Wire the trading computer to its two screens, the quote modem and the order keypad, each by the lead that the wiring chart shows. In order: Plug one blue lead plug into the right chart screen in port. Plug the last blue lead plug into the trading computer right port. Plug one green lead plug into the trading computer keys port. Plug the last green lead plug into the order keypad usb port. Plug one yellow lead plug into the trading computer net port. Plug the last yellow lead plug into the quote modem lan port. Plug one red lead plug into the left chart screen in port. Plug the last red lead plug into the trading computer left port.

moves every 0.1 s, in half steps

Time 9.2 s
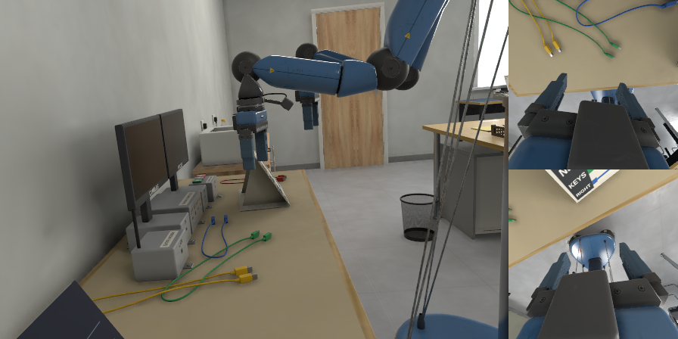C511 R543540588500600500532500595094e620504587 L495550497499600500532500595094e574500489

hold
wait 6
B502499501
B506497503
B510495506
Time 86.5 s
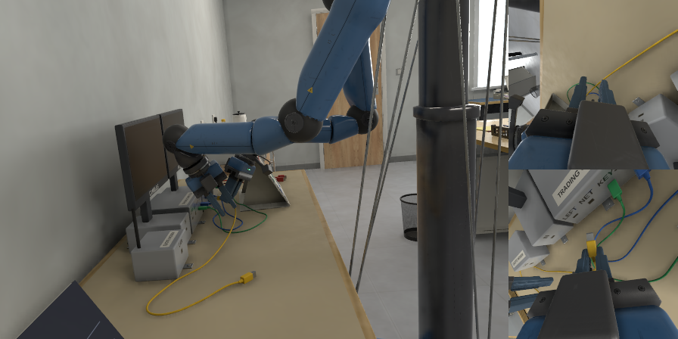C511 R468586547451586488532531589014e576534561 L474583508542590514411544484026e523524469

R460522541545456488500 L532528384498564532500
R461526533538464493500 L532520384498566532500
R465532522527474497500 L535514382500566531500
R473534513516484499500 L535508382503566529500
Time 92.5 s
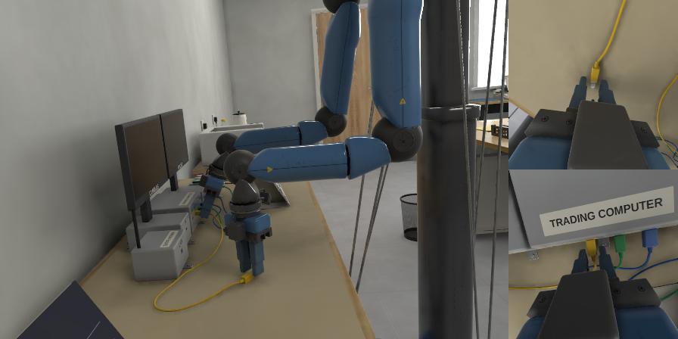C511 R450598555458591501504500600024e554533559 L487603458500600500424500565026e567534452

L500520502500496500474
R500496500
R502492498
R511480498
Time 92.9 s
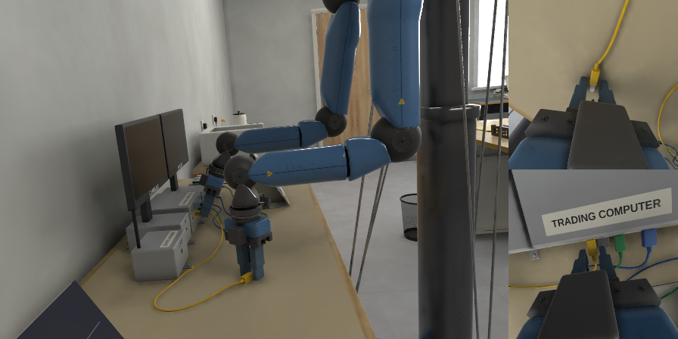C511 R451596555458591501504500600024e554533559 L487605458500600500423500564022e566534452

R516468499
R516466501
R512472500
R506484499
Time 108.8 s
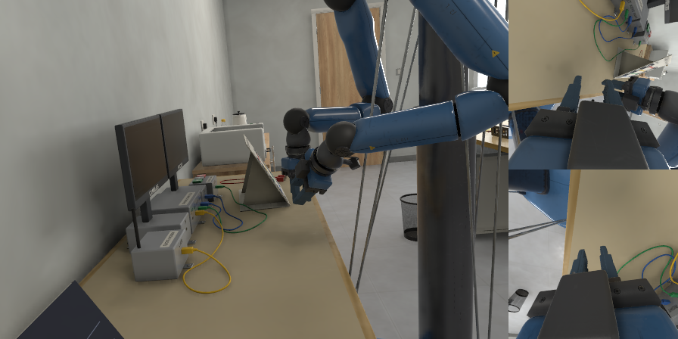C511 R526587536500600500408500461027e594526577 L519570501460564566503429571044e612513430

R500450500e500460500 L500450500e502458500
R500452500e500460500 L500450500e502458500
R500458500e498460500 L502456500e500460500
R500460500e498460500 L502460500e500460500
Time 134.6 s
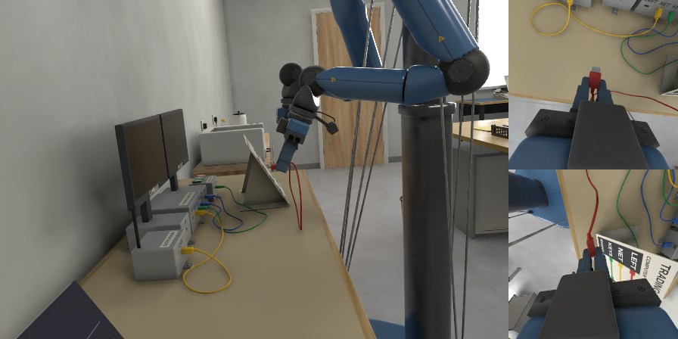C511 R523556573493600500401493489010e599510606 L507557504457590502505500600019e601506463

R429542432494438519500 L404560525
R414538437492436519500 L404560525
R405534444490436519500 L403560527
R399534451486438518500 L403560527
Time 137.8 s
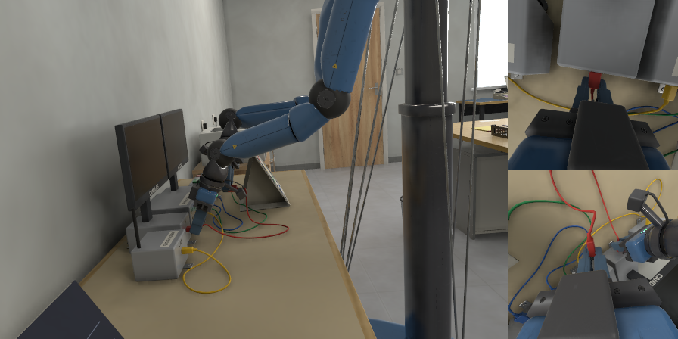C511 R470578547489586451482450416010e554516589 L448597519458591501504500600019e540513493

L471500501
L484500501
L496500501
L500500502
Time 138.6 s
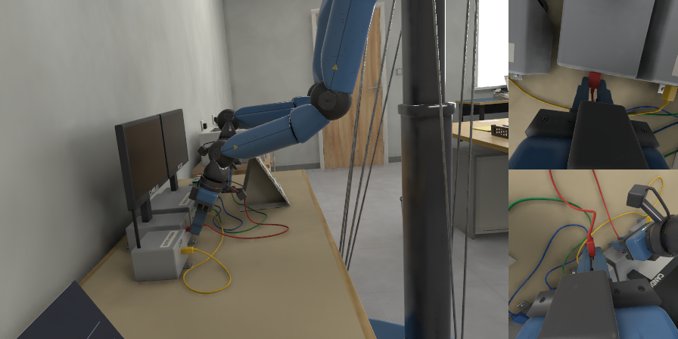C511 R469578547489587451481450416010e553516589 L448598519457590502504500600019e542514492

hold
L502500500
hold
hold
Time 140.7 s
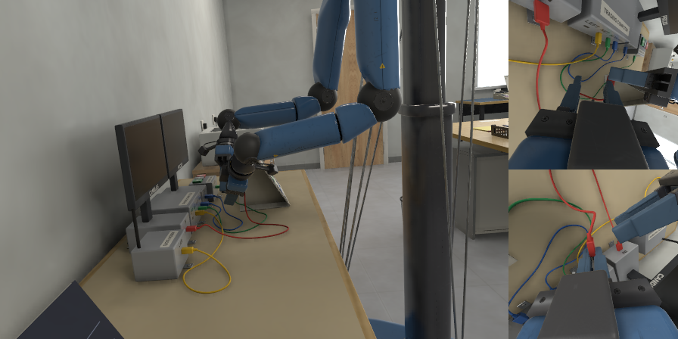C511 R469578547489586451481450416010e554516589 L475576533470562573512427567044e569517484

L536476535542506492500
L522488526527506495500
L507498518513502498500
L502502511504500499500
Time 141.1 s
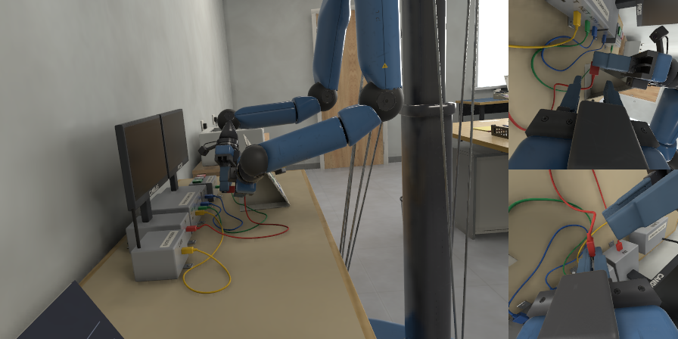C511 R469578547489587451481450416010e554516589 L480573539475545585511414549044e569517484

hold
hold
hold
L496506509500502500500
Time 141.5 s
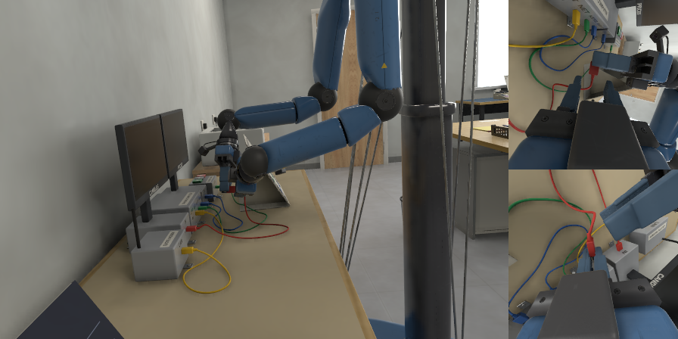C511 R469578547489586451481450416010e554516589 L480573540475545586511413549044e569517484

L490512522
L486516532
L487518536
L491516529
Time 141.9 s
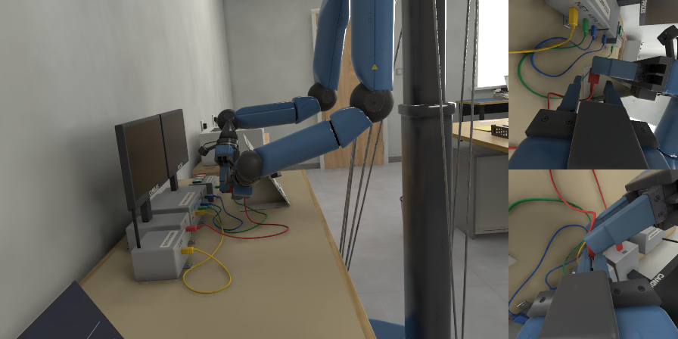C511 R469578547489587451481450416010e554516589 L477577547476545586511413549044e564517484

L494510519
L498504510
hold
hold
L500500498500500500460
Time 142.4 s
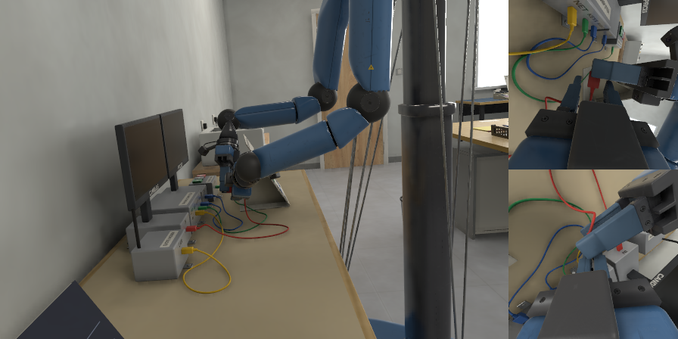C511 R469578547489587451481450416010e554516589 L477578549475545586511413549044e562517485

L500500500500500500460
L500500500500500500460
L500500500500500500462
hold
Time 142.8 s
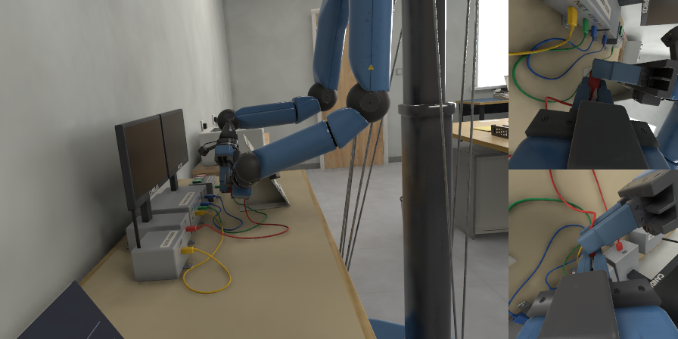C511 R469578547489586451481450416010e554516589 L477578549476545586511413549019e562517485

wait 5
R502498500500500500516
hold
R500500500
L500500500
hold
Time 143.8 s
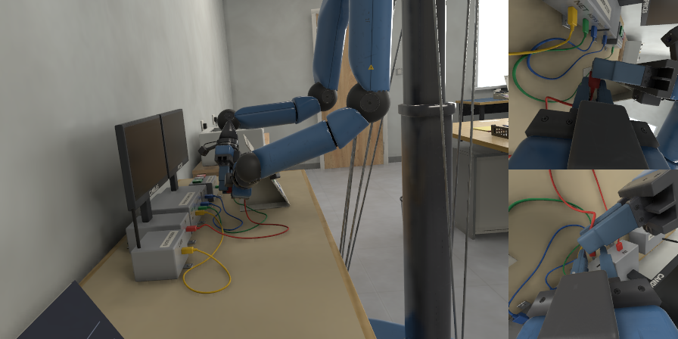C511 R469578547489587451481450416026e554516589 L477578549475545586511413549019e562517485

hold
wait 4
R502496502
R501492504
R502482511500502500500 L500500500498500500500
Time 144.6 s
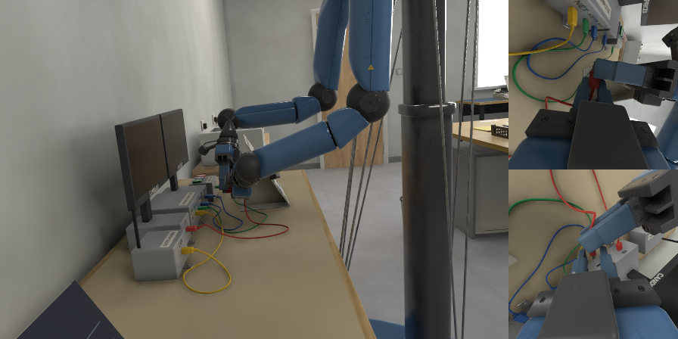C511 R469578548489586451481450416026e554516590 L477578549476545586511413549019e562517485

R505468519500504500500 L498502500496500501500
R505460527502514498500 L492506499485498503500
R504460531505528497500 L482512497471496505500
R505470529507542495500 L473520493456492506500
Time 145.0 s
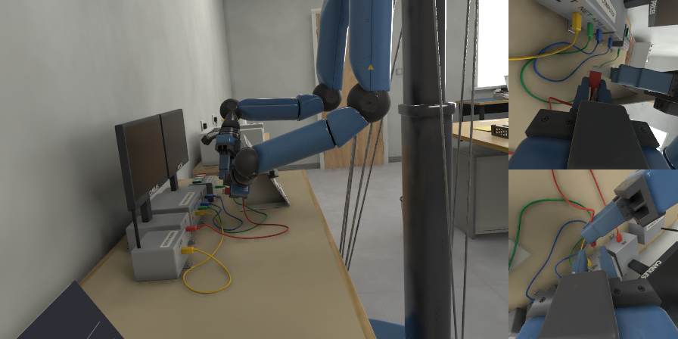C511 R470570553485587454471451417026e559516591 L475580548473554580512420559019e562517485

R503484527509554494500 L463526489444490508500
R503492525509562494500 L457528488437490511500
R501494525508564491500 L456526486435490510500
R501494525506564491500 L457524482433488508500
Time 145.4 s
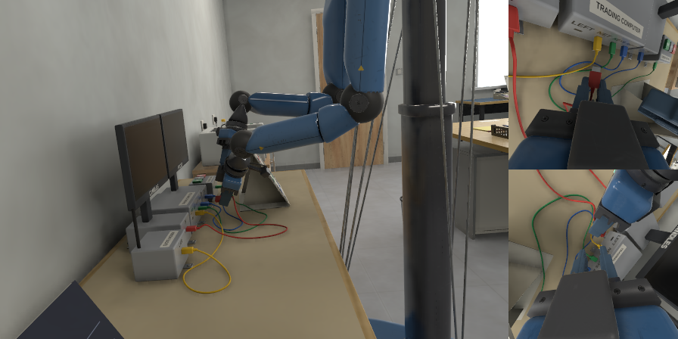C511 R471567559472591470435459436026e566517591 L466586546464581547511454588019e558517487

R503494527506566491500 L457524482434488506500
R505494525504566489500 L460524484444490504500
R507494526502566488500 L466526487457492504500
R508496524500562488500 L471530491471494503500
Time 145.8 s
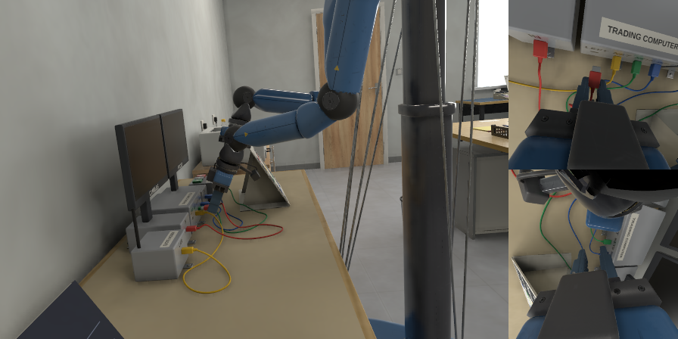C511 R472566565469594488409467474026e568517592 L458591543458590508506494600019e546514496

R508496522500560488500 L477532494
R507494518500550492500 L484528497496500499500
R504496511499534494500 L492518499
R503498507499520496500 L496508501
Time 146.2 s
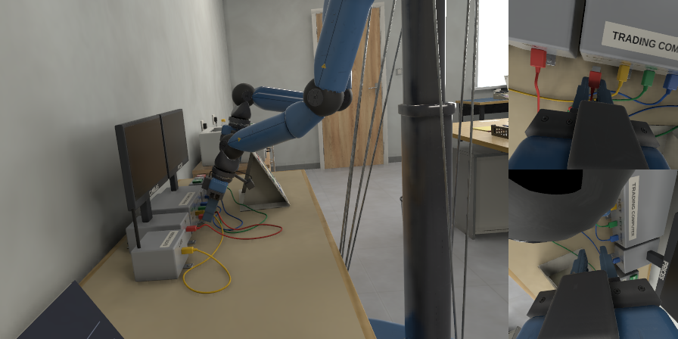C511 R474565569473596498404473509026e566517591 L454597543458591502505500600019e539512501

L500504500
hold
hold
L492498500
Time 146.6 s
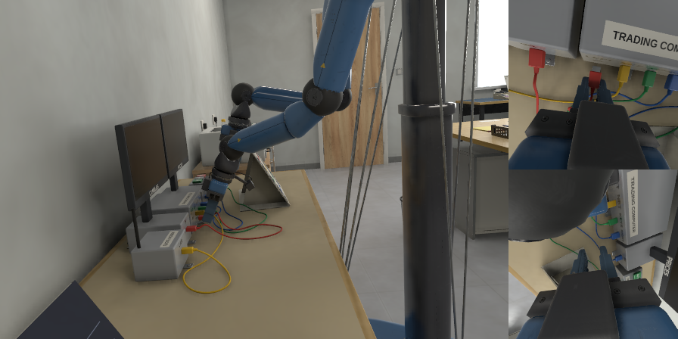C511 R474565569474596499404474513026e566517591 L454598543458591502505500600019e539512501

L486498501502498500500
L484500501
L486500499
L488500500
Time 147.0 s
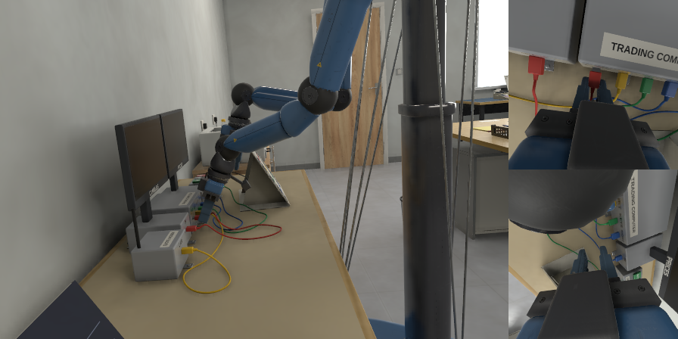C511 R474565569474596498404474513026e566517591 L451597543458591502504499600019e536511502

L486500499
L484500501
L480500500500500502500
L475500501
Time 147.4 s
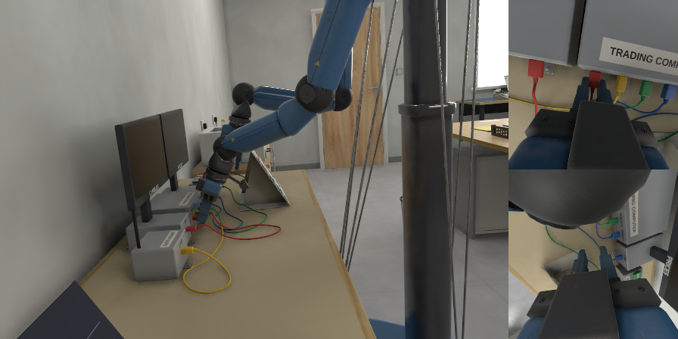C511 R474565569473596498404474512026e566517591 L449598543458591502504500600019e534510503

L475500501
L473500501
L467500502
hold
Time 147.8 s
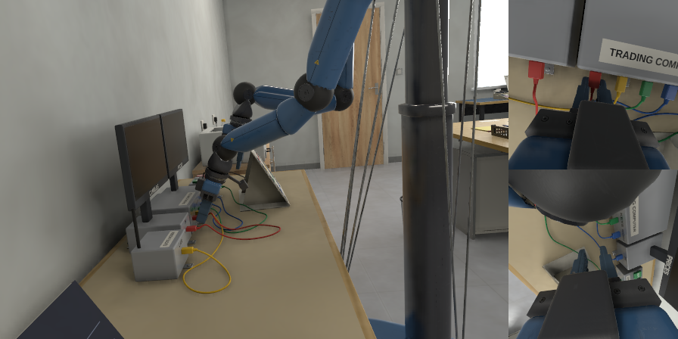C511 R475564569473596498404473512026e566517591 L449597543459591502504500600019e533509504

L469500502
L482500501
L494500501
L498500500
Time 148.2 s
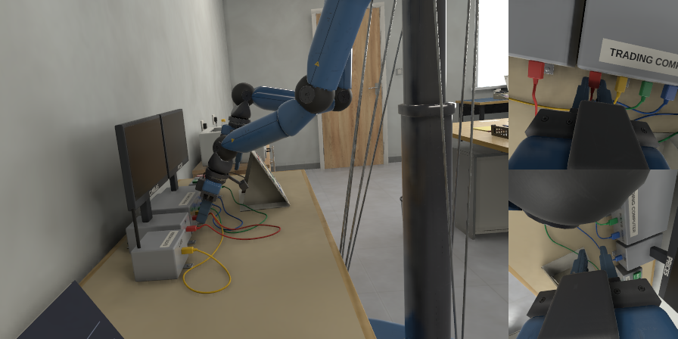C511 R474565569474596498404474512026e566517591 L449598543458591502504500600019e534510503

L500500500
L500500500
hold
hold
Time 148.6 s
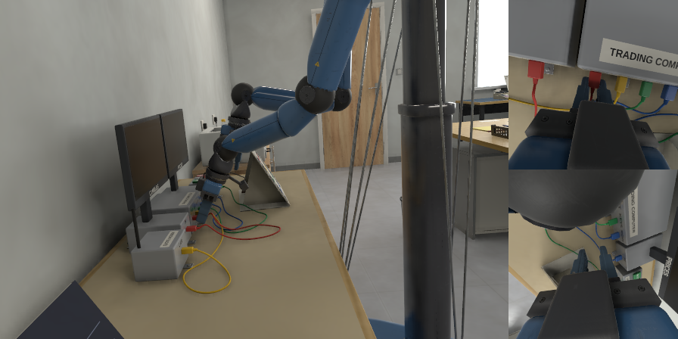C511 R474565569474596498404474512026e566517591 L449598543457590502504500600019e535510503

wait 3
L502500500
hold
L504500501
hold
hold
L500498500
hold
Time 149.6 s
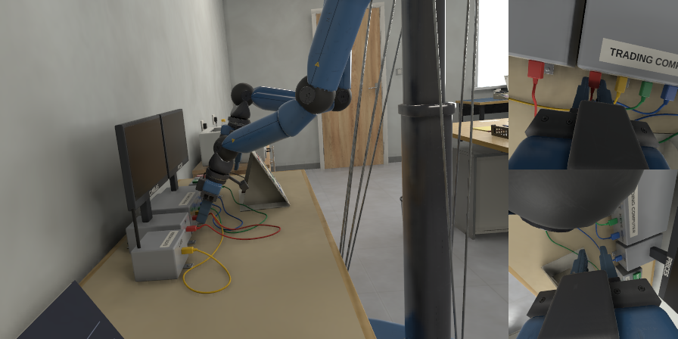C511 R474565569474596498404474512026e566517591 L449598543457590502504500600019e535510503

hold
hold
L502500500500500500510
L502500502
L504500503
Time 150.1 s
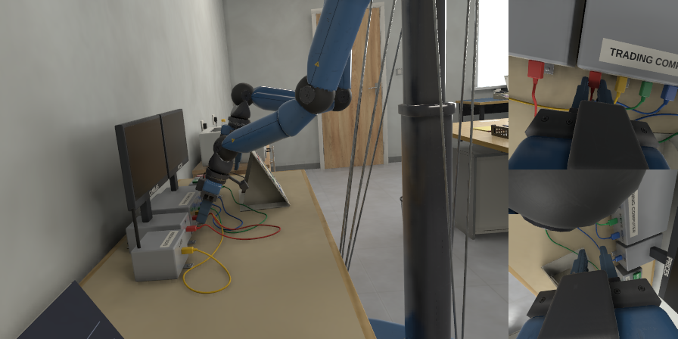C511 R474565569474596498404474512026e566517591 L449598543457590502504500600027e535510503

hold
hold
hold
hold
L498500500
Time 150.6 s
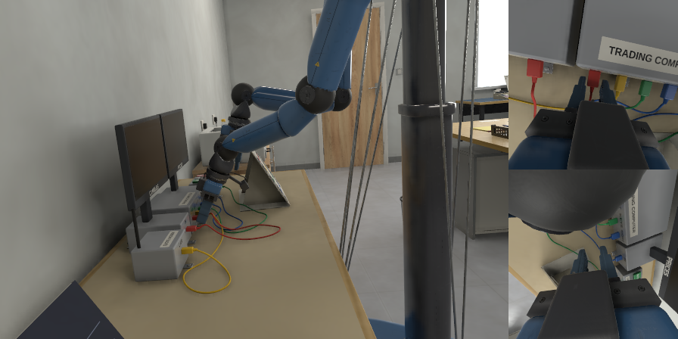C511 R474565569474596498404474512026e566517591 L449598543457590502504500600029e535510503

hold
L502496500
R502498500500502500500 L509486498
R506498499500502498500 L519472495
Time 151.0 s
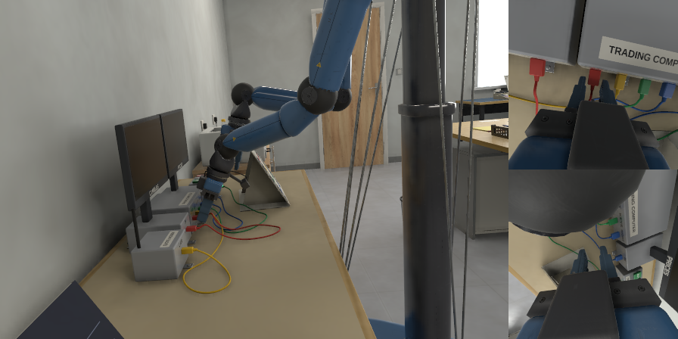C511 R474565569474596499404474513026e566517591 L450596543457591502504500600029e536511502

R521496496501506494500 L536458491500500498500
R545490486501516486500 L561448481499502494500
R571484479498526479500 L581442468500500490500
R591478472497532473500 L597444459501500486500
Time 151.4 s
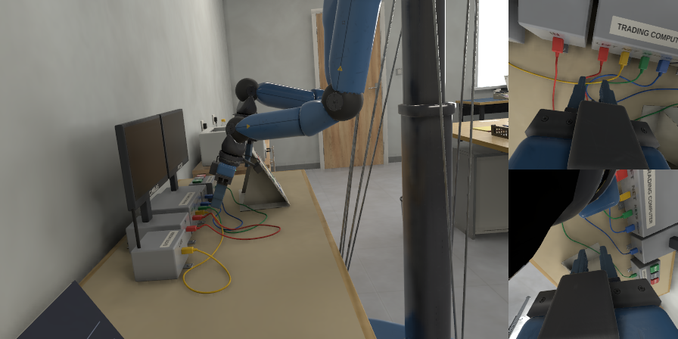C511 R486562566485599501405486527026e568517592 L465584538463593502504499600029e549515494

R595478471497532471500 L604450454499500486500
R571484477498524477500 L602454456499500486500
R543490486499514486500 L589460462499500486500
L562472471498500489500
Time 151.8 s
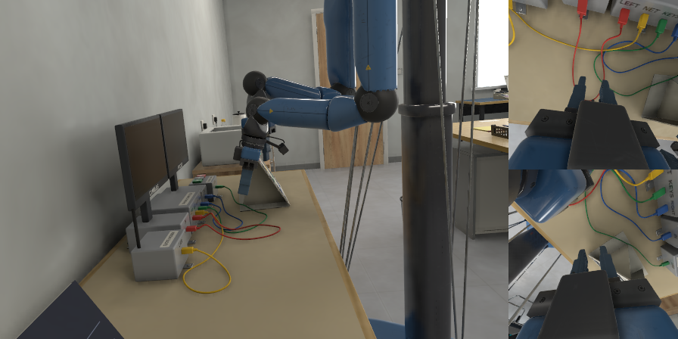C511 R499559561499600501409499542026e570517593 L485574529472596502504500600029e566517483

R502500498498502498500 L538484483499500494500
L516492493
R500500500
L500500500
hold
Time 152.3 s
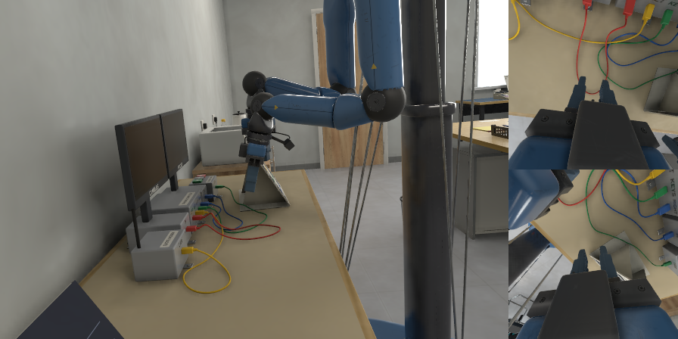C511 R499559561500600500409500542026e570517593 L488573527474596501504500600029e569517480

hold
hold
L498500498
hold
hold
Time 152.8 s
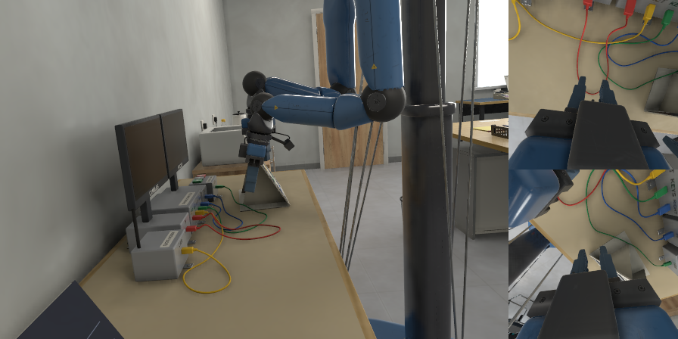C511 R499559561500600500409500542026e570517593 L488573527474596501504500600029e569517480

hold
hold
hold
hold
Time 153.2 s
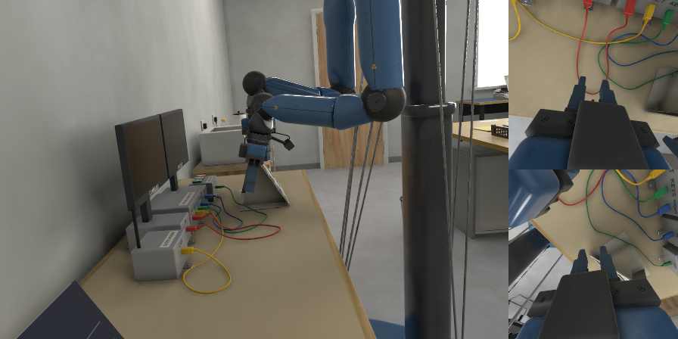C511 R499559561500600500409500542026e570517593 L488573527474596501504500600029e569517480

hold
hold
hold
hold
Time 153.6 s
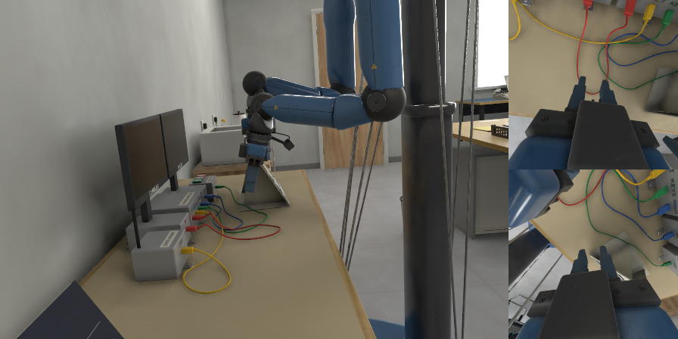C511 R499559561500600500409500542026e570517593 L488573527474596501504500600029e569517480

done
